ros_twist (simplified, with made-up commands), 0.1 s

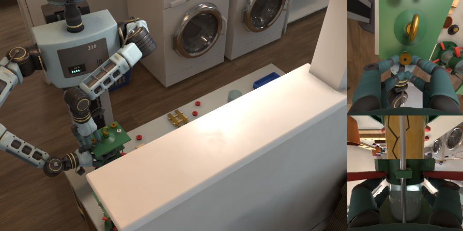R 415 -36 155, -15 97 -21, -99 -15 0, 68, tips 19 -42 131, 19 43 131, -19 38 131, -19 -38 131. L 430 -102 242, 0 0 -100, 94 34 0, 18, tips 18 18 130, 19 -17 130, -19 -6 126, -19 5 127. Base. Camera 1429 -202 1343, -64 29 -71, 42 91 -2

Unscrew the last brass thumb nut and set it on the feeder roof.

right_twist: {linear: {x: 0.000, y: 0.000, z: 0.000}, angular: {x: 0.00, y: 0.00, z: 0.00}}
right_gripper: {position: 0.053}
right_thumb: {thumb_x: 0.000, thumb_y: 0.000, thumb_z: 0.000}
right_index: {index_x: 0.000, index_y: 0.000, index_z: 0.000}
right_middle: {middle_x: 0.000, middle_y: 0.000, middle_z: 0.000}
right_ring: {ring_x: 0.000, ring_y: 0.000, ring_z: 0.000}
left_twist: {linear: {x: 0.023, y: 0.032, z: -0.003}, angular: {x: 0.00, y: -0.01, z: 2.16}}
left_gripper: {position: 0.004}
left_thumb: {thumb_x: 0.000, thumb_y: 0.011, thumb_z: 0.005}
left_index: {index_x: 0.000, index_y: -0.010, index_z: 0.005}
left_middle: {middle_x: 0.000, middle_y: -0.021, middle_z: 0.015}
left_ring: {ring_x: 0.000, ring_y: 0.014, ring_z: 0.007}
cmd_vel: {linear: {x: 0.000, y: 0.000}, angular: {z: 0.00}}
